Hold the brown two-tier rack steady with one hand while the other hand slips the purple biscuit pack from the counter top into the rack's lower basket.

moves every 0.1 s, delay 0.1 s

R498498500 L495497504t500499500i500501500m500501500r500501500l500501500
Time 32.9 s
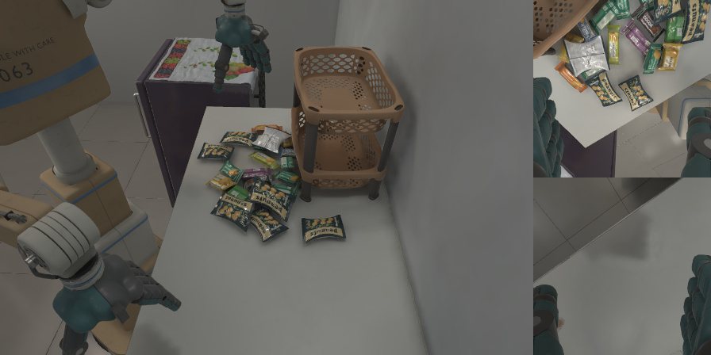C544 R436661320500600500561500579156t500404681i543593684m514593684r486593684l457593684e366613362 L483633508500600501439501421157t500597680i543407683m514407683r486407683l457407683e441546577

L496500504499499499500t500494500i500506500m500506500r500506500l500506500
L497505503499497499500t500488500i500512500m500512500r500512500l500512500
L497513501497494498500t500488500i500512500m500512500r500512500l500512500
R498499501 L499525498495490497500t500490500i500511500m500511500r500511500l500511500
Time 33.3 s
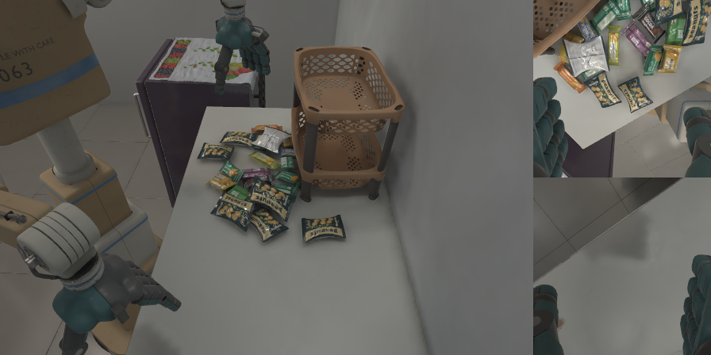C544 R436661320500600500561500579156t500404681i543593684m514593684r486593684l457593684e366613362 L483636507501600499442500419148t500589681i543415684m514415684r486415684l457415684e441549578

L501533495495487497500t500490499i500511500m500511500r500511500l500511500
L501538489494486497500t500490500i500511500m500511500r500511500l500511500
L502541487495485497500t500490500i500511500m500511500r500511500l500511500
L503541485497485498500t500490500i500511500m500511500r500511500l500511500
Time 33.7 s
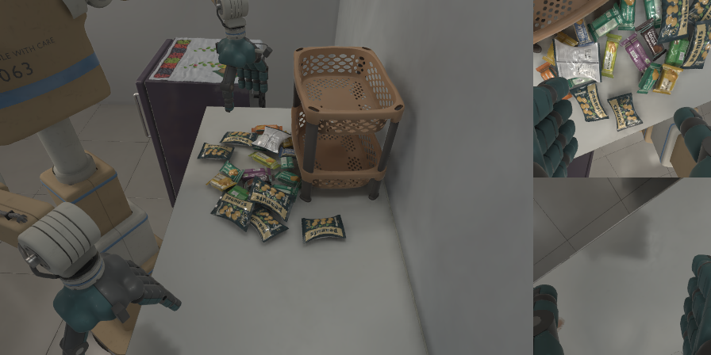C544 R437661320500600500561500579156t500404681i543593684m514593684r486593684l457593684e366613362 L484651504505600492458495409124t500578681i543428684m514428684r486428684l457428684e440575582

L503541485499486499500t500490500i500511500m500511500r500511500l500511500
L503542484500486500500t500490500i500511500m500511500r500511500l500511500
L503542484501486501500t500490500i500511500m500511500r500511500l500511500
L504542484502486502500t500490500i500511500m500511500r500511500l500511500
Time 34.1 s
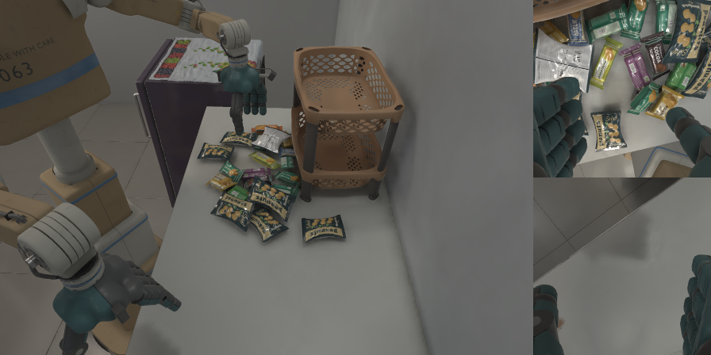C544 R436661320500600500561500579156t500404681i543593684m514593684r486593684l457593684e366613362 L487673497507599492481494402098t500566681i543443684m514443684r486443684l457443684e433619568

L505541483502485503500t500490500i500511500m500511500r500511500l500511500
L505541481502485503500t500490500i500512500m500512500r500512500l500512500
L505539481503486503500t500490500i500512500m500512500r500512500l500512500
L505536481504488503500t500489500i500505500m500505500r500505500l500505500
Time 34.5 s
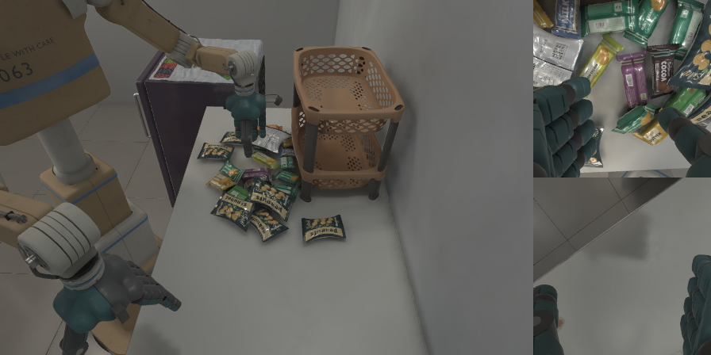C544 R437661320500600500561500579156t500404681i543593684m514593684r486593684l457593684e366613362 L489691490502600496503496400074t500556681i543457684m514457684r486457684l457457684e428637549

L504527484503491502500t500489500i500506500m500506500r500506500l500506500
L501517488502494500500t500489499
R497498501 L500507494501496499500t500500499i500502499m500502499r500502499l500502499
Lt500493499i500505499m500505499r500505499l500505499
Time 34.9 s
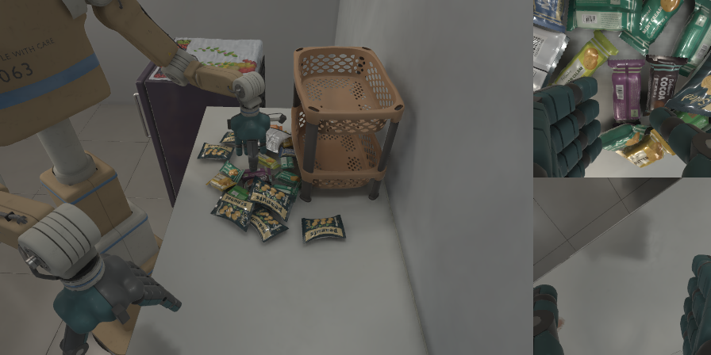C544 R437661320500600500561500579156t500404681i543593684m514593684r486593684l457593684e366613362 L491700485500600500512500401060t500547681i543461684m514461684r486461684l457461684e427642539

Lt500497500i500501500m500501500r500501500l500501500
Lt500495500
L499499500t500499500
Lt500493498i500503499m500503499r500503499l500503499
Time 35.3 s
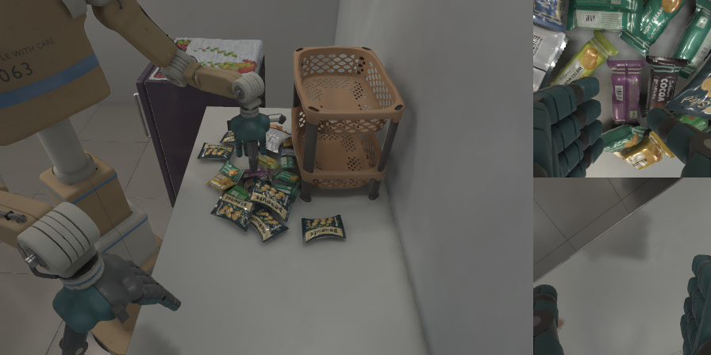C544 R436661320500600500561500579156t500404681i543593684m514593684r486593684l457593684e366613362 L491700485501600500513500401055t500544680i543463684m514463684r486463684l457463684e427643538

L498499500t500497500i500500499m500500499r500500499l500500499
L497503502t500496500i500501500m500501500r500501500l500501500
L496508504t500500501i500498501m500498501r500498501l500498501
L494513505
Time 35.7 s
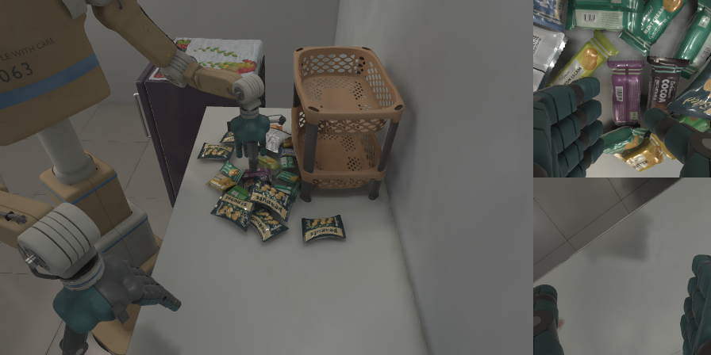C544 R437661320500600500561500579156t500404681i543593684m514593684r486593684l457593684e366613362 L491702486500600500513500401051t500540680i543464683m514464683r486464683l457464683e426643538

L494515505500500500500i500499500m500499500r500499500l500499500
L495514504
L497510502
L498508501500500500500
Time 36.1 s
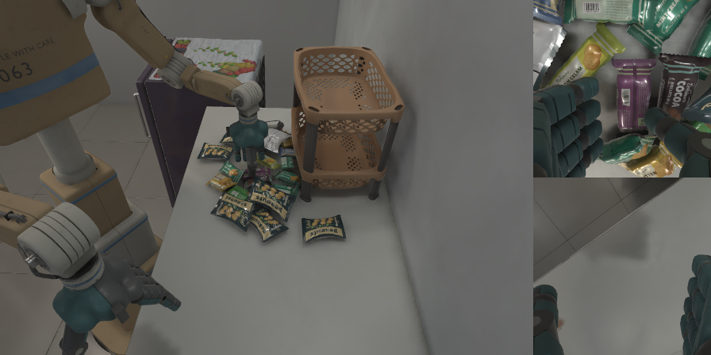C544 R436661320500600500561500579156t500404681i543593684m514593684r486593684l457593684e366613362 L489709488500600500513500401053t500541681i543463684m514463684r486463684l457463684e423645538

L498507502
L496503505
L495502509
L495502511
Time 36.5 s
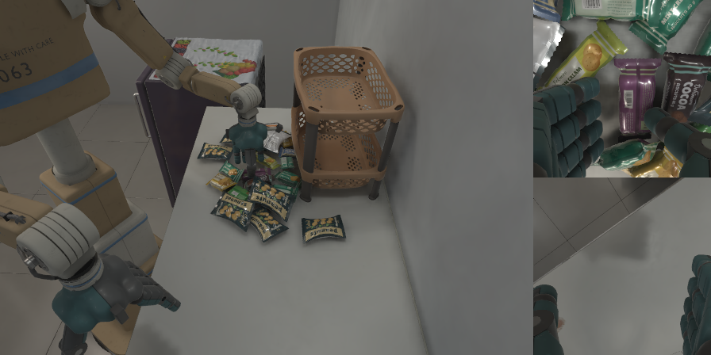C544 R436661320500600500561500579156t500404681i543593684m514593684r486593684l457593684e366613362 L488711489501600500513500401052t500541681i543463683m514463683r486463683l457463683e421645539

L494501512
L493501513t500499499
L493500511
L495497507
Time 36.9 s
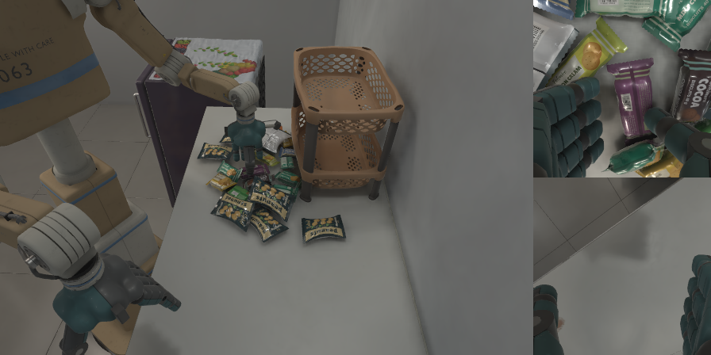C544 R436661320500600500561500579156t500404681i543593684m514593684r486593684l457593684e366613362 L487711493501600500513500401052t500541680i543463683m514463683r486463683l457463683e420644543

L498494501t500499500i500498501
L501494495
L503496491
L502497491i500499500
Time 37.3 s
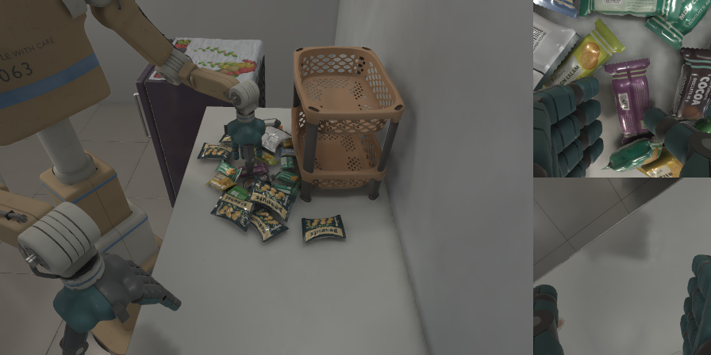C544 R437661320500600500561500579156t500404681i543593684m514593684r486593684l457593684e366613362 L487710492500600500513500401052t500540680i543463683m514463683r486463683l457463683e421644543

L502498492i500499500
L500498495i500500501
Li500501500
Li500501500
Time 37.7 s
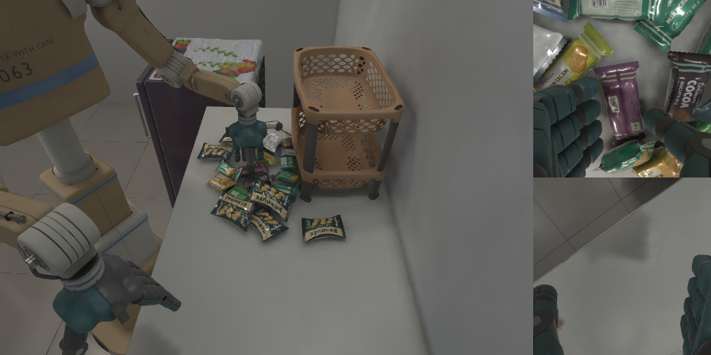C544 R436661320500600500561500579156t500404681i543593684m514593684r486593684l457593684e366613362 L488710489500600500513500401052t500540680i543463683m514463683r486463683l457463683e422645540

Li500501500
Li500501500
Li500501500
L498497500i500501500
Li500501500
Li500501500
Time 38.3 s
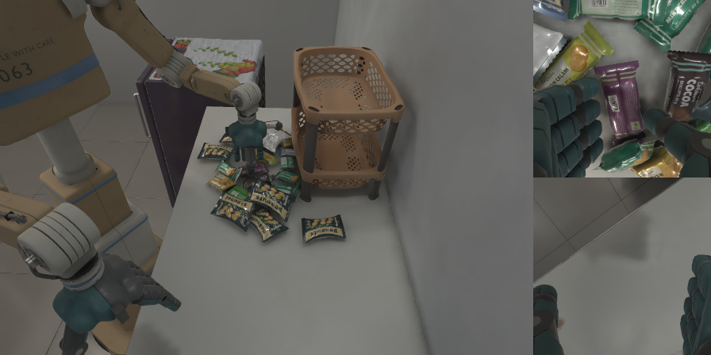C544 R436661320500600500561500579156t500404681i543593684m514593684r486593684l457593684e366613362 L488709489500600500513500401052t500540680i543463683m514463683r486463683l457463683e422645540

Li500501500
Li500501500
Li500501500
Rt500505500i500495500m500495500r500495500l500495500 L498498500500499500500i500501500
Rt500511500i500489500m500489500r500489500l500489500 L498498500500498500500i500501500
Rt500511500i500489500m500489500r500489500l500489500 L499499500500495500500i500501500
Rt500510499i500489500m500489500r500489500l500489500 L499501499500492500500i500501500
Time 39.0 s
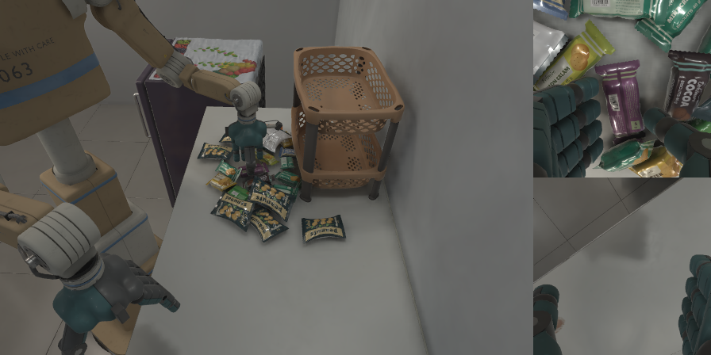C544 R436661320500600500561500579154t500408681i543588684m514588684r486588684l457588684e366613362 L488709489500600500515500401052t500540680i543463683m514463683r486463683l457463683e422645540

Rt500509499i500489500m500489500r500489500l500489500 L499502499500491500500i500501500
Rt500510499i500489499m500489499r500489499l500489499 L499503499500492500500i500501500
Rt500510499i500490499m500490499r500490499l500490499 L499504500500494500500i500501500
Rt500510500i500489500m500489500r500489500l500489500 L499505500i500501500
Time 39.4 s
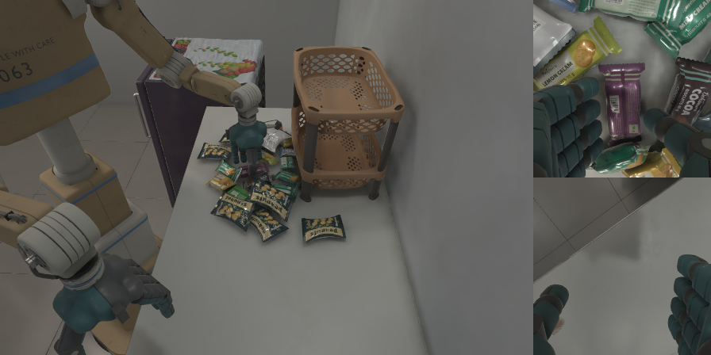C544 R436661320500600500561500579124t500422681i543572684m514572684r486572684l457572684e366613362 L488711489499600500527500404052t500540680i543463683m514463683r486463683l457463683e421645539

Rt500511500i500488500m500488500r500488500l500488500 L499506500i500501500
Rt500511500i500488500m500488500r500488500l500488500 L499506500i500501500
Rt500511500i500488500m500488500r500488500l500488500 L499504500t500495500i500505500m500505500r500505500l500505500
Rt500511500i500488500m500488500r500488500l500488500
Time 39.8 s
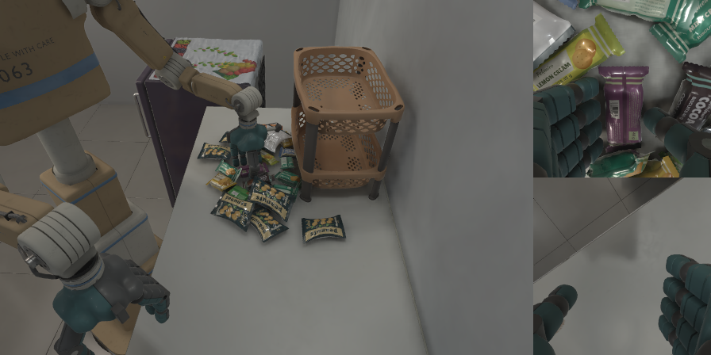C544 R436661320500600500561500579103t500431681i543560684m514560684r486560684l457560684e366613362 L488714489499600500529500404052t500540680i543463683m514463683r486463683l457463683e421646538

Rt500511500i500488500m500488500r500488500l500488500 Li500505500m500505500r500505500l500505500
Rt500511500i500488500m500488500r500488500l500488500 L498498501t500495500i500505500m500505500r500505500l500505500
Rt500511500i500488500m500488500r500488500l500488500 Li500505500m500505500r500505500l500505500
Rt500511500i500489500m500489500r500489500l500489500 Lt500500501i500505500m500505500r500505500l500505500
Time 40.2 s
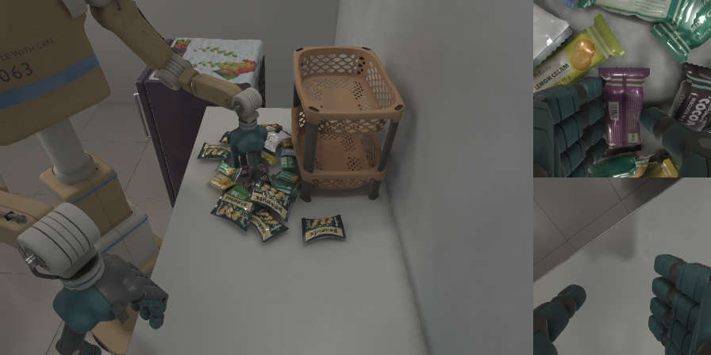C544 R436661320500600500561500579075t500444681i543544684m514544684r486544684l457544684e366613362 L488715489500600500528500404044t500537680i543468684m514468684r486468684l457468684e421646538

Rt500512500i500495500m500495500r500495500l500495500 Lt500499500i500506500m500506500r500501500l500506500
Rt500512500i500496500m500496500r500496500l500496500 Lt500499500i500506500m500506500l500506500
Rt500501500i500499500m500499500r500499500l500499500 Li500506499m500506499l500506499
Rt500502499i500497499m500497499r500497499l500497499 Lt500498499i500507499m500507499l500507499
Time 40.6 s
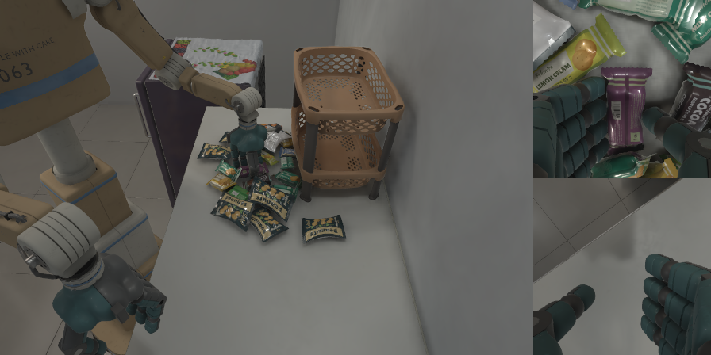C544 R436661320500600500561500579057t500454681i543537684m514537684r486537684l457537684e366613362 L488715490500600500528500404044t500540681i543470684m514470684r486470684l457470684e421646538

Rt500503500i500499500m500499500r500499500l500499500 Lr500498499
Rt500505500 Lt500498499
Rt500505500 Lt500498499i500506499m500506499l500506499
Rt500501500i500499500m500499500r500499500l500499500 Lt500499500
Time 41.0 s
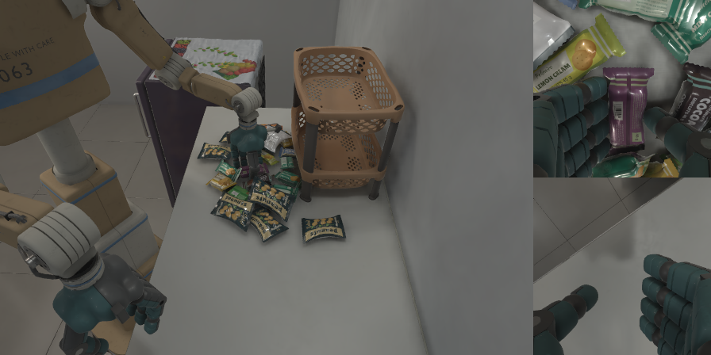C544 R436661320500600500561500579052t500458681i543536684m514536684r486536684l457536684e366613362 L488715490500600500528500404044t500542681i543472684m514472684r486472684l457472684e421646538

Rt500503499i500498500m500498500r500498500l500498500
Rt500501500i500499500m500499500r500499500l500499500 Lt500499500i500506500m500506500l500506500
Rt500503500i500501500m500501500r500501500l500501500
Rt500502500i500501500m500501500r500501500l500501500
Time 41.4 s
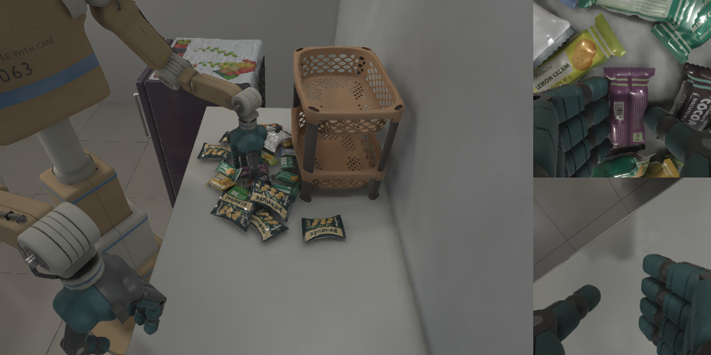C544 R436661320500600500561500579049t500460680i543534684m514534684r486534684l457534684e366613362 L488715489500600500528500404044t500543681i543473684m514473684r486473684l457473684e421646538

Lt500499499i500506499m500506499l500506499
Li500507499m500507499l500507499
hold
Lt500499500
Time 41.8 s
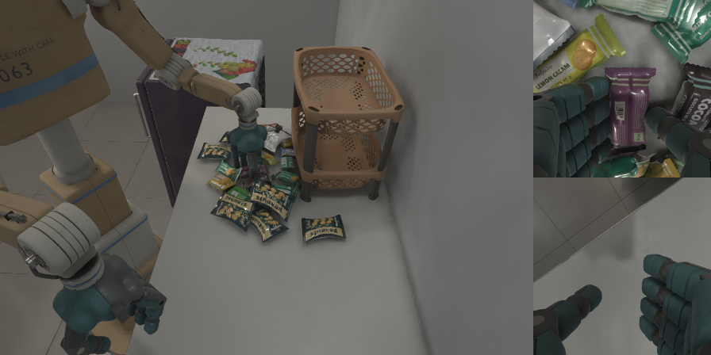C544 R436661320500600500561500579048t500461680i543535684m514535684r486535684l457535684e366613362 L488715490500600500528500404044t500544681i543474684m514474684r486474684l457474684e421646538

Lt500499500
Lt500499500
Li500501500m500501500r500501500l500501500
Lt500496499i500502499m500502499r500502499l500502499
Lt500493499i500503499m500503499r500503499l500503499
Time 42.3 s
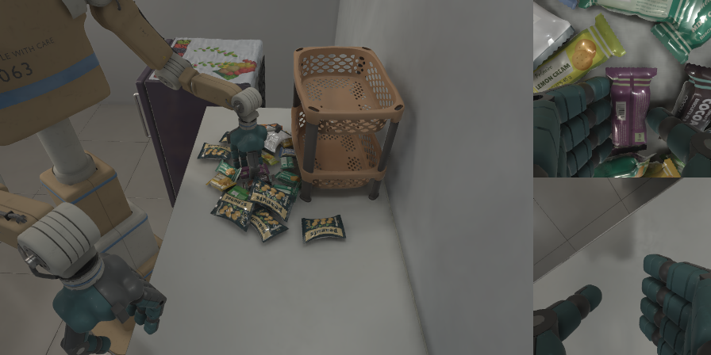C544 R436661320500600500561500579048t500461680i543535684m514535684r486535684l457535684e366613362 L488715490500600500528500404044t500545681i543475684m514475684r486475684l457475684e421646538

Lt500492499i500504499m500504499r500504499l500504499
hold
hold
L498498501t500492499i500504499m500504499l500504499
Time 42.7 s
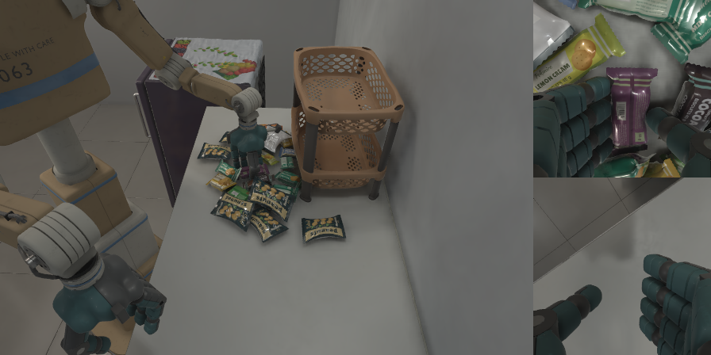C544 R436661320500600500561500579048t500461680i543535684m514535684r486535684l457535684e366613362 L488715489500600500528500404043t500544680i543476684m514476684r486476684l457476684e421646538

Lr500504499
L498498502
hold
hold
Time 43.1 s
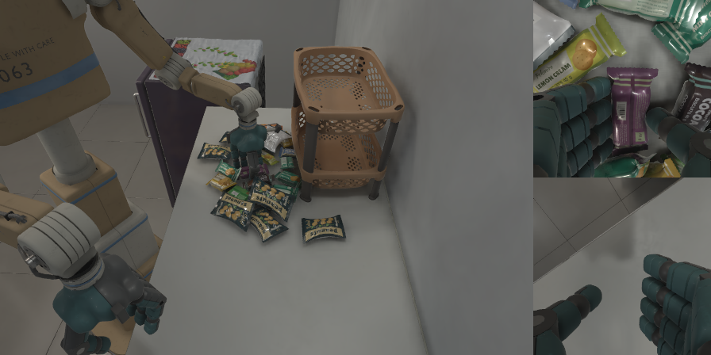C544 R436661320500600500561500579048t500461680i543535684m514535684r486535684l457535684e366613362 L488715490500600500528500404042t500544680i543476684m514476684r486476684l457476684e421646538

L499498501
L499498502
hold
L499496501500500498500
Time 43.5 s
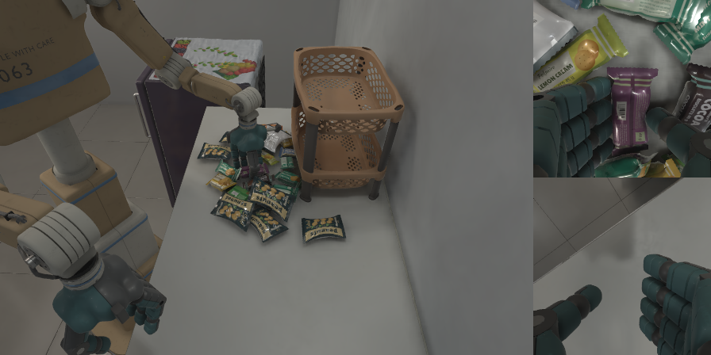C544 R436661320500600500561500579048t500461680i543535684m514535684r486535684l457535684e366613362 L488715490500600500528500404042t500544680i543476684m514476684r486476684l457476684e421646539

L500493501501500497500
L501489501502500494500
L502485501503500492500
L503480501503500490500
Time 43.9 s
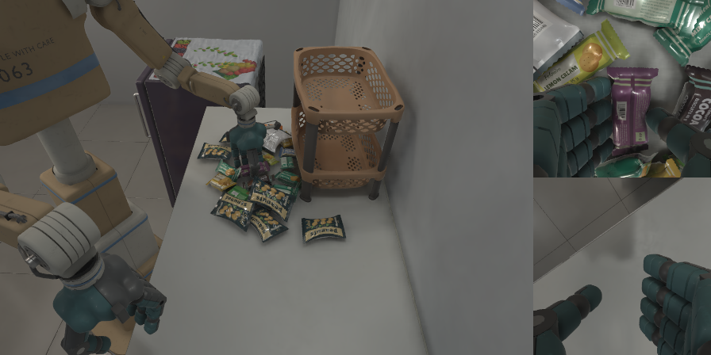C544 R437661320500600500561500579048t500461680i543535684m514535684r486535684l457535684e366613362 L489713491504600501528500404042t500544680i543476684m514476684r486476684l457476684e419646540

L504476502503502490500
L504472503503504489500
L505468503503504489500
R499498502501501499500 L505465503502503489500
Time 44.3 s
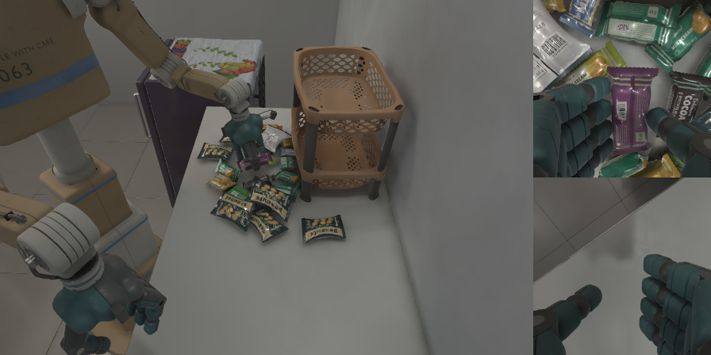C544 R436661320500600500561500579048t500461680i543535684m514535684r486535684l457535684e366613362 L491702492522597505525500403042t500544680i543476684m514476684r486476684l457476684e415647543

R500498504502502499500 L506463501500502489500
R502497507504505499500 L506467496497499492500
R506496511507509499500 L504474487491495498500
R509496514510512499500 L503477479485491504500
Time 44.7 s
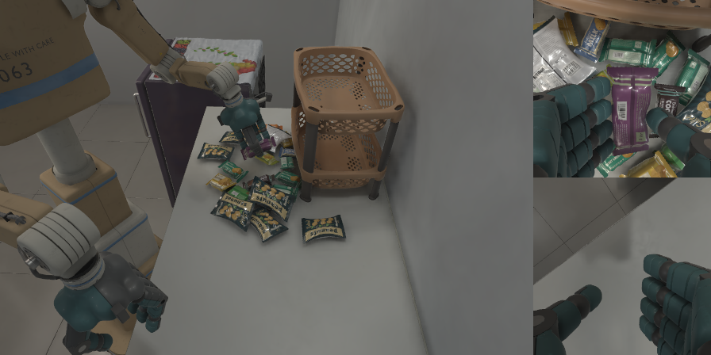C544 R438660322501600505565496576048t500461680i543535684m514535684r486535684l457535684e368611362 L494688491534594503524494403042t500544680i543476684m514476684r486476684l457476684e417643548

R509495516511513498500 L501476474481488508500
R509494517512514498500 L498474471480485511500
R508494517512514498500 L495474469479481514500
R508494516512514497500 L493475467478480516500
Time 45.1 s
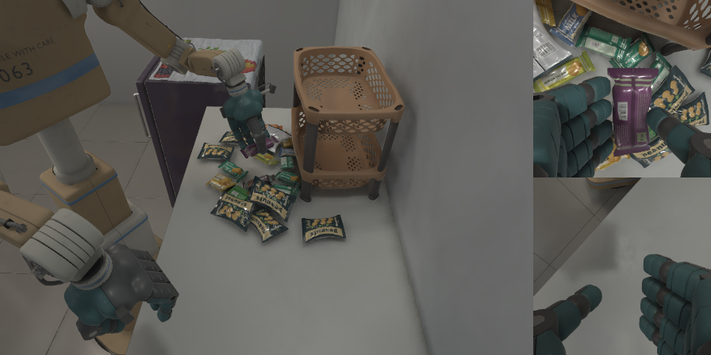C544 R443659329505598520579483559048t500461680i543535684m514535684r486535684l457535684e370607360 L495678479524596483545474415042t500544680i543476684m514476684r486476684l457476684e428635552

R508494516512514497500 L492478467478480518500
R508494516513514497500 L491481467479480519500
R509494516513514497500 L492483466479480519500
R509494516513513497500 L495485465480480519500
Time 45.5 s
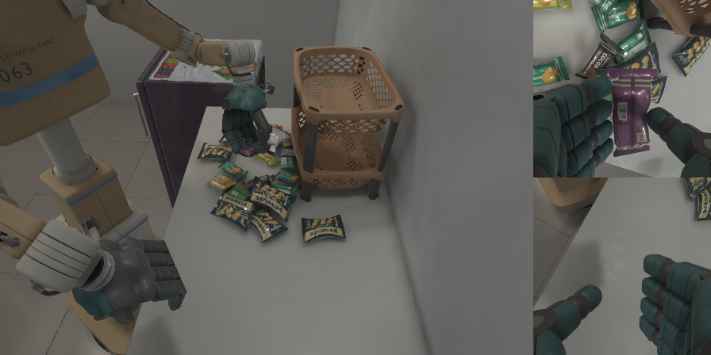C544 R448657335513593534587473541048t500461680i543535684m514535684r486535684l457535684e369606359 L492671466510592462572467439042t500544680i543476684m514476684r486476684l457476684e433631553

R509495516513513497500 L496487465480480519500
R509495516513513496500 L498488465479480519500
R509495516513513496500 L500489465479480519500
R509495515513513496500 L502489465480480519500
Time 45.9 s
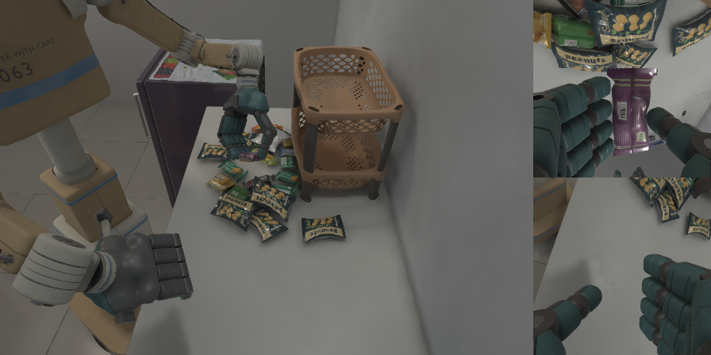C544 R453656342525585547592464517048t500461680i543535684m514535684r486535684l457535684e367608359 L491666451501579438593478472042t500544680i543476684m514476684r486476684l457476684e434632550

R509495515513513496500 L504489465480480519500
R508496515513513497500 L506490466480480519500
R508496516513513497500 L507491468480480520500
R508496517513513497500 L508491468480481520500
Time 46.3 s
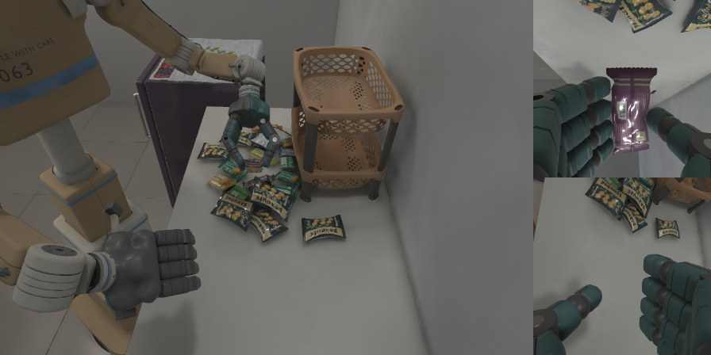C544 R459654349541572556590458488048t500461680i543535684m514535684r486535684l457535684e362616360 L493662434503555417599506508042t500544680i543476684m514476684r486476684l457476684e430639543

R508496517514513497500 L508492468480481520500
R509496517514512497500 L508491469481481520500
R509497517514512497500 L507491469481481521500
R509497518513513497500 L506490469480482521500
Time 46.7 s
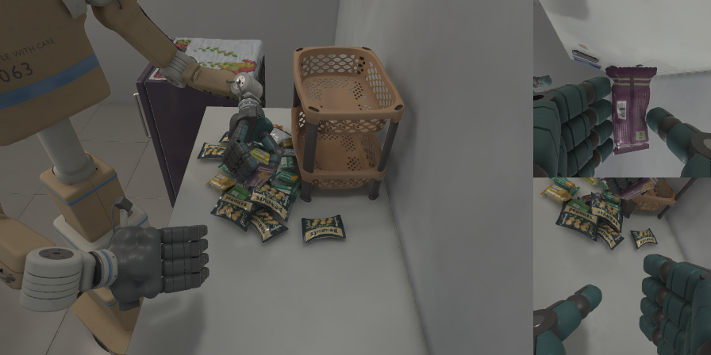C544 R463653356553560560585459466048t500461680i543535684m514535684r486535684l457535684e359622363 L497659422512536407589537526042t500544680i543476684m514476684r486476684l457476684e425644536

R509497519513513498500 L505490469480483522500
R509497520514512499500 L503489469480484522500
R509497519514512499500 L501488469480485522500
R510497519514513499500 L500488471480486521500
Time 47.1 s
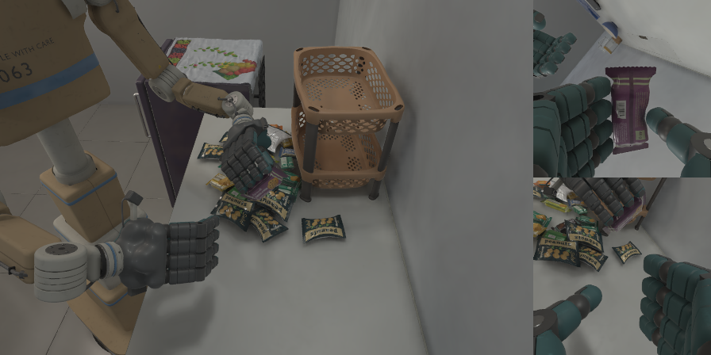C544 R469652364567546559574468441048t500461680i543535684m514535684r486535684l457535684e354632371 L500654407530512405561574529042t500544680i543476684m514476684r486476684l457476684e415652520

R510497518514513499500 L499488475482488519500
R511496518514512499500 L498489480485491516500
R511495518514512499500 L498491484488493513500
R510494517513512499500 L498493489491495510500
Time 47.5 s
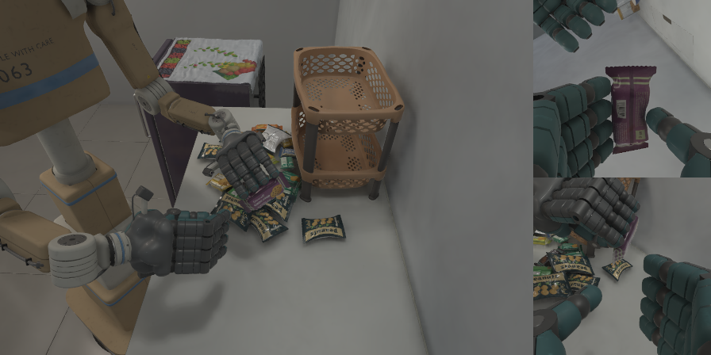C544 R475651372578533554561482423048t500461680i543535684m514535684r486535684l457535684e351639380 L501649397543499410534593516042t500544680i543476684m514476684r486476684l457477684e407655508

R509494514512511499500 L498495493494497506500
R506494511510509499500 L498496497497498503500
R503496508507506499500 L498497499
R501497504
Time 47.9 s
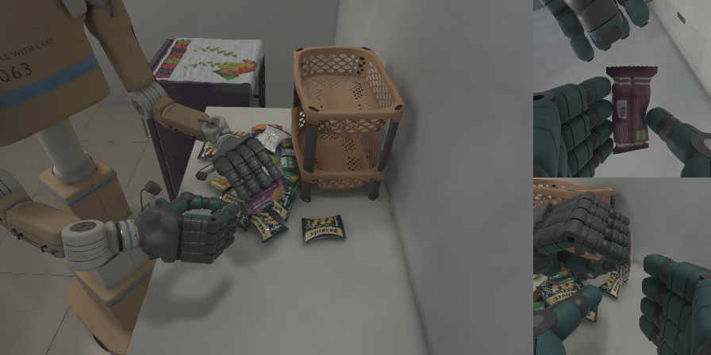C544 R479649377585524546549495413048t500461680i543535684m514535684r486535684l457535684e350644388 L501648394548496412525596510042t500544680i543477684m514477684r486477684l457477684e405655505

R500498502501501500500
hold
hold
hold
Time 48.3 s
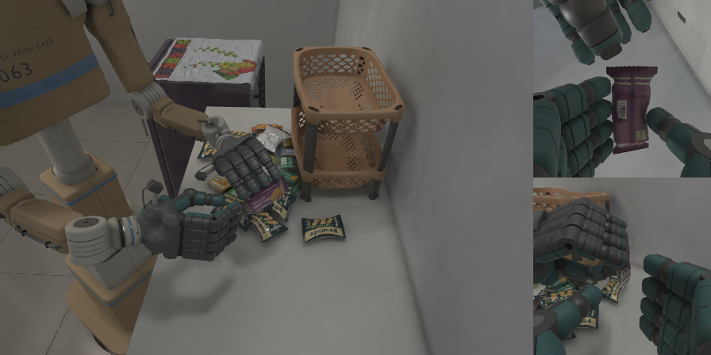C544 R479649378586523545547497412048t500461680i543535684m514535684r486535684l457535684e350644389 L501648394548497412525596510042t500544680i543477684m514477684r486477684l457477684e405655505

hold
hold
R497497501
R496496501
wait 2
L498497500
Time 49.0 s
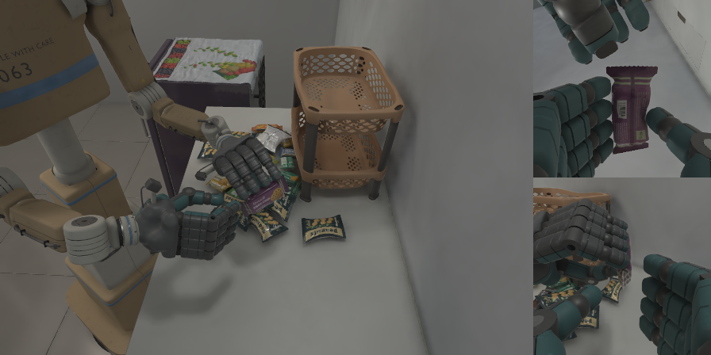C544 R479648378586523545547497412048t500461680i543535684m514535684r486535684l457535684e349644389 L501648394548497412526596510042t500544680i543477684m514477684r486477684l457477684e405655505

hold
R502499502
R506501505
R512503508500499499500
R517504510
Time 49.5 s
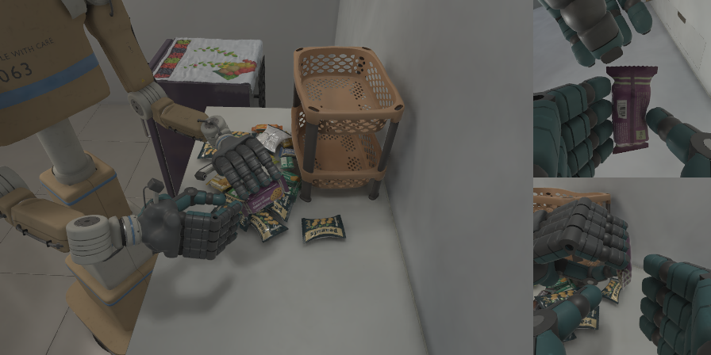C544 R480649378586523545547497412048t500461680i543535684m514535684r486535684l457535684e351643390 L501648394548497412526596510042t500544680i543477684m514477684r486477684l457477684e405655505

R519503510
R518499510
R514497509
R511496508
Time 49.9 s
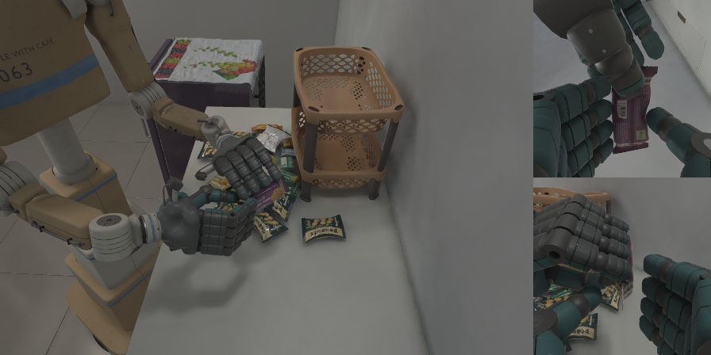C544 R490650383586522546548496412048t500461680i543535684m514535684r486535684l457535684e358639391 L501648394548497412525596510042t500544680i543477684m514477684r486477684l457477684e405655505

R506497505
hold
hold
Rt500503500i500496500m500496500r500496500l500496500
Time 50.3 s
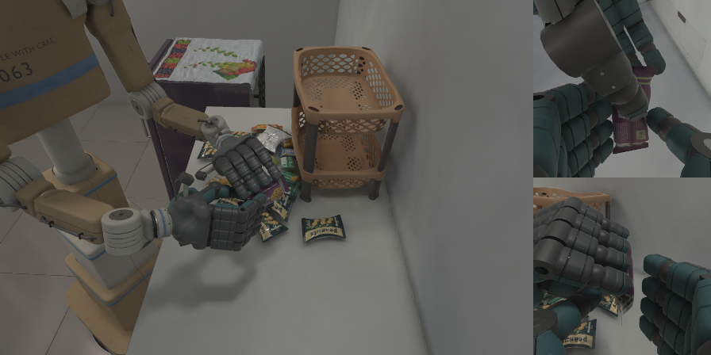C544 R493650385586522546548496412048t500461680i543535684m514535684r486535684l457535684e360638391 L501648394548497412526596510041t500544680i543477684m514477684r486477684l457477684e405655505

Rt500509500i500491500m500491500r500491500l500491500 L498498500
Rt500512500i500488500m500488500r500488500l500488500
Rt500512500i500488500m500488500r500488500l500488500
Rt500512500i500490500m500490500r500490500l500490500
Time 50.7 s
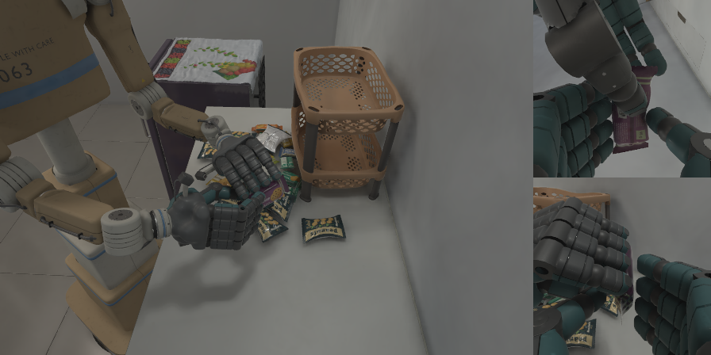C544 R493650385586523546548496412028t500470680i543524684m514524684r486524684l457524684e360638391 L501648394548497412526596510041t500544680i543477684m514477684r486477684l457477684e405655505

Rt500505500i500495500m500495500r500495500l500495500
Rt500505500i500495500m500495500r500495500l500495500
Rt500503499i500497499m500497499r500497499l500497499
Rt500507498i500496499m500496499r500496499l500496499
Rt500510497i500495498m500495498r500495498l500495498
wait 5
Lt500493499i500502500m500502500r500502500l500502500
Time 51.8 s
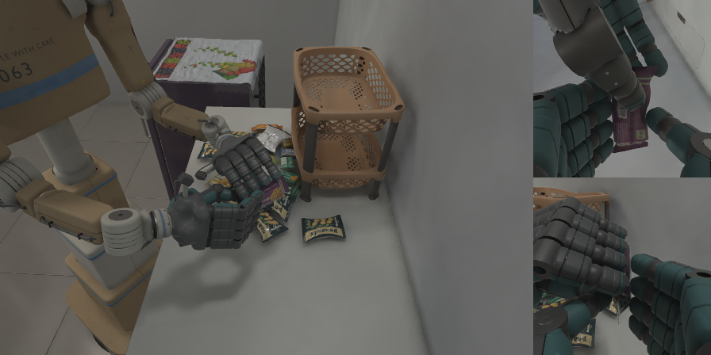C544 R493650384586523546547496412021t500474681i543521684m514521684r486521684l457521684e360638391 L501648395547497412525596510041t500543680i543477683m514477683r486477684l457477683e405655506

L498497500t500504501i500488502m500488502r500488502l500488502
Lt500522502i500468503m500468503r500468503l500468503
L498497500t500532500i500458501m500458501r500458501l500458501
L500496504t500531499
L503496510t500520498i500476497m500476497r500476497l500476497
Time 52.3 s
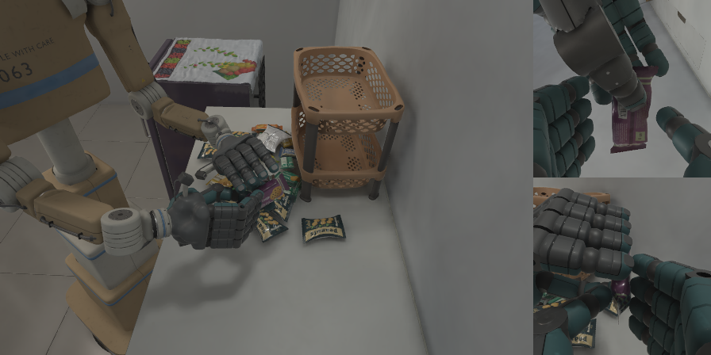C544 R493650384586523546548496412021t500474681i543521684m514521684r486521684l457521684e360638391 L501648395548497412526596510101t500566682i543440686m514440686r486440686l457440686e405655506

L506494519
L508493527
L506493534498497500500
L503496538497493500500
